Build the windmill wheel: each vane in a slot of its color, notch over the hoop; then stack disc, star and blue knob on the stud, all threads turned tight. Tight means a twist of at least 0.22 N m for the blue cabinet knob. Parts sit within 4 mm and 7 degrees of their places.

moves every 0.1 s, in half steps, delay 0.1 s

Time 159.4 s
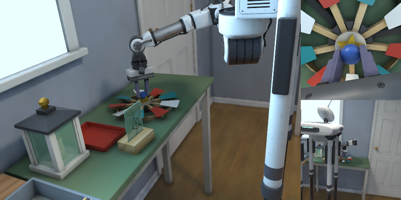C524 R482626546499600499404499473031e570544548

R500502500498610497500
R500502500498610497500
R500502500496610495500
R500502500496612495500
R500502500496612495500
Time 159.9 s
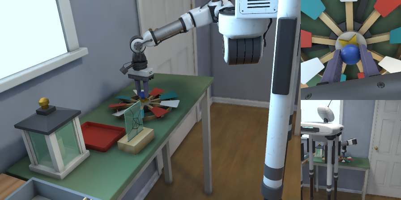C524 R482626546498600500427499569031e570542548

R500502500496610495500
R500502500495610496500e494494499
R500502500495612496500
R500502500495612496500
R500502500494610499500
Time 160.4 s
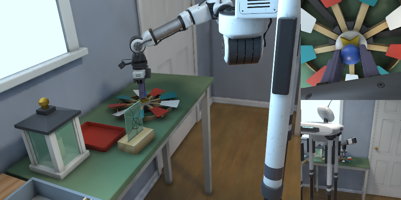C524 R482626546499600501523500597031e568538547

R500502500494610499500
R500500500494612499500
R500500500496612501500
R500500500497610500500
R500500500497610500500e495488496
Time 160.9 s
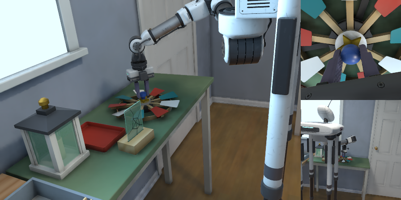C524 R482626546500600500596500529031e566533546

R500502500497612500500
R500502500497610500500
R500502500499610498500e501506502
R500500500498608497500
R500500500498596497500e497500500
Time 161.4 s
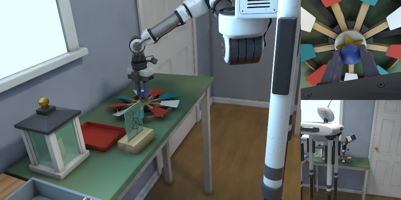C524 R482626546499600500574501433031e565530545

R502500499498576497500
R502500499498544497500
hold
hold
hold
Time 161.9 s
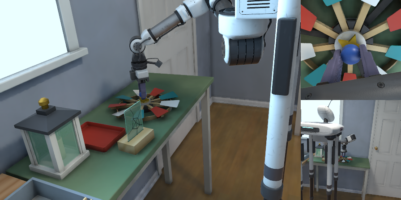C524 R482626546499600501527501404031e565528544

R502500499496500498515
hold
hold
R500500500
hold
hold
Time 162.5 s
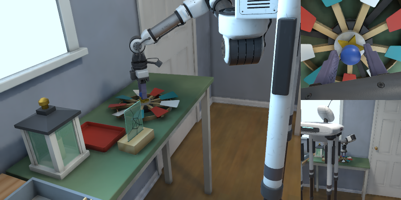C524 R482626546499600499527499404046e565529545

R500500500500484500500
R500500500500454500500
R500500500502426499500
R500502500503404500500
R500502500503392500500
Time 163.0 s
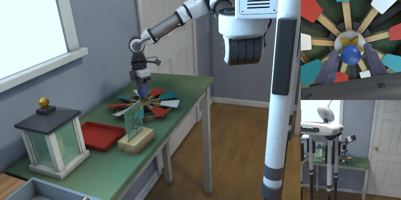C524 R482626546500600499555499417046e565531545

R501500502501390502500
R500500500500390500500
R500500500502390499500
R498500501503390500500
R500500500503390500500
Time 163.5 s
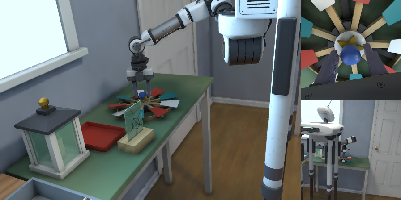C524 R482626546500600501600500504046e566535546

R501500502503390500500
R500500500500390500500
R500500500500388500500
R498500501503388500500
R500500500503390500500
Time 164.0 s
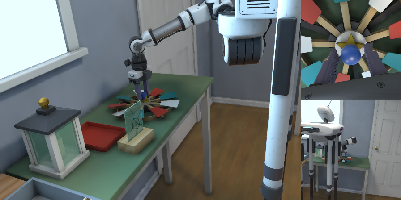C524 R482626546499600502548499588046e568538547

R499500498500390500500
R500500500500390500500
R500500500503390500500
R500500500503390500500
R499500498501390502500
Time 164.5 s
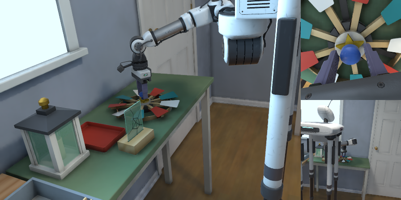C524 R482626546497600502449497586046e570541548

R499500498500388500500
R500500500502388499500
R500500500503390500500
R500500500501390502500
R502500499502390499500
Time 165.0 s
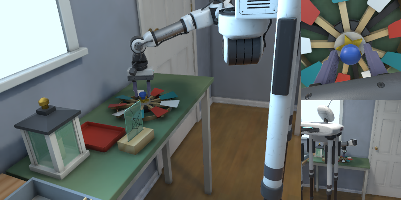C524 R482626546497600500400497499046e571544548

R500500500502390499500
R500500500503390500500
R500500500501390502500
R500500500500398500500
R500500500502412499500
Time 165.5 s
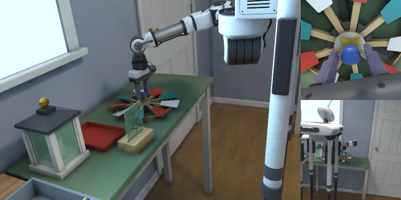C524 R482626546498600499450498414046e571547548

R500500500503438500500
R500500500501472502500
R500500500500494500500
hold
hold
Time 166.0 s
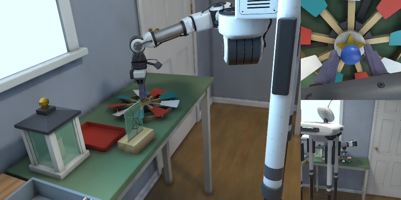C524 R482626546499600499494499400046e571548548

R500500500500500500460
R500500500500500500460
R500500500500500500460
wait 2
R500500500500500500467
hold
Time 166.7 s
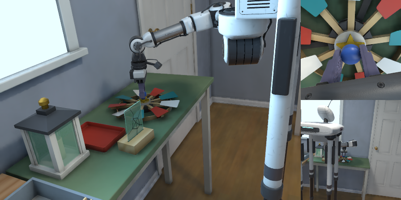C524 R482626546499600499494499400031e571548548

hold
R500504500500510500500
R500508500500524500500
R500510500499548498500
R500510500499578498500
R500510500499598498500
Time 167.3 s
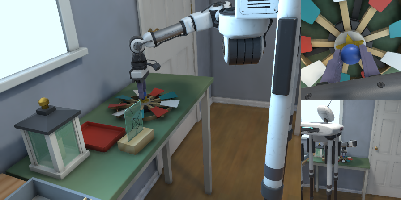C524 R482626546499600499468499405031e571547548

R502510499496604498500
R502510499496604498500
R502510499496604498500
R499510498496604498500
R499510498496604498500
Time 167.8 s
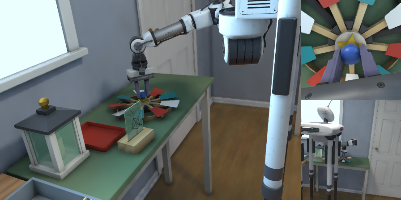C524 R482626546498600500404498472031e571545548

R499510498494606499500
R500510500494606499500e498506501
R500510500496604498500
R499510498496604498500
R499510498495604496500
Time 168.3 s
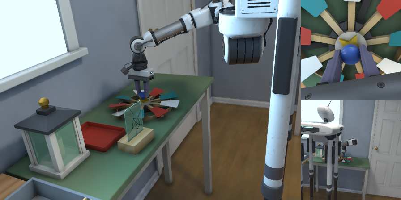C524 R482626546498600500423498563031e570543548

R499510498493604497500
R499510498493606497500
R500510500493606497500
R500510500494596499500
R500510500496578498500
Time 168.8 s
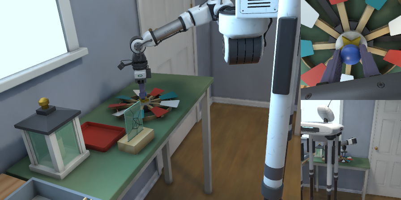C524 R482626546498600501508500600031e569540547

R499510498496552498500
R499510498494526499500
hold
hold
R500510500496522501500
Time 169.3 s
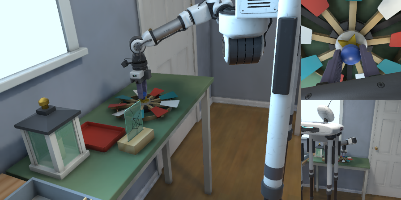C524 R482626546499600501539500592031e568538547

R500510500496546501500
R500510500496568501500
R499510498494580502500
R499510498494574502500
R500510500495558504500
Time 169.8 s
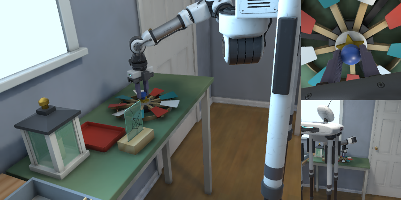C524 R482626546499600501580501560031e568536547

R500510500497536502500
hold
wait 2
R500508500497504502529
hold
hold
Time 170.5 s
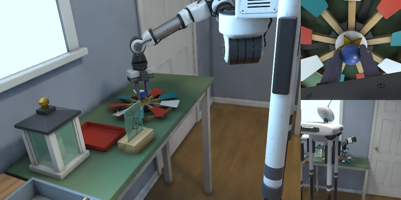C524 R482626546498600501590501543031e567535546

hold
hold
hold
R500494500500498500500
R500482500500492500500
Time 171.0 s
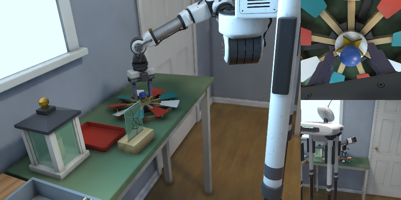C524 R482627546497600500591503542060e568536547

R502462499500486500500
R504440495500478500500
R507424490500472500500
R516416484499468498500e527474490
R517412483499466498500e534496495
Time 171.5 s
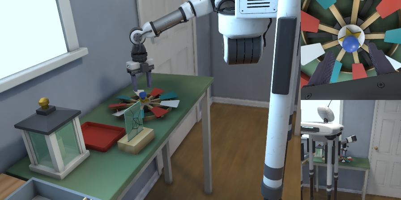C524 R483615545497600499583502556060e571530545

R515410487499464498500e526496496
R513416488499466498500e517484493
R511430487500470497500e513498498
R512454486500476497500e511518505
R513484488499484498500
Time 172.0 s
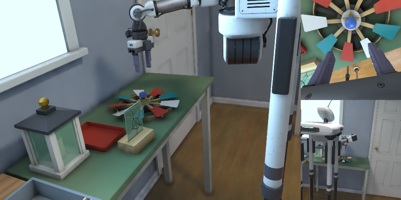C524 R487592541499600499561501579060e578527543

R510500490500490500500
R505502494
hold
hold
hold
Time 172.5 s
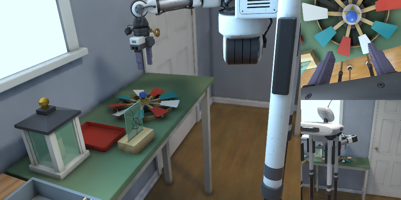C524 R489589539500600499554501584060e580529544

hold
hold
hold
hold
hold
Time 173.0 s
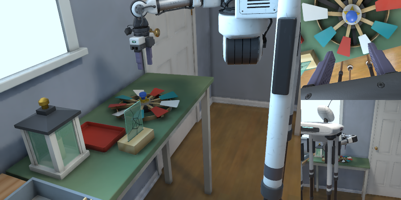C524 R489590539500600499554501584060e580529544

hold
hold
hold
hold
hold
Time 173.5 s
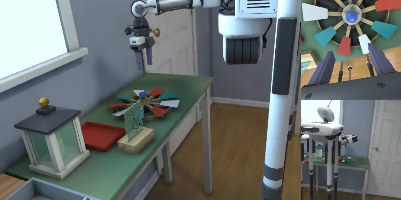C524 R489590539500600499554501584060e580529544

done
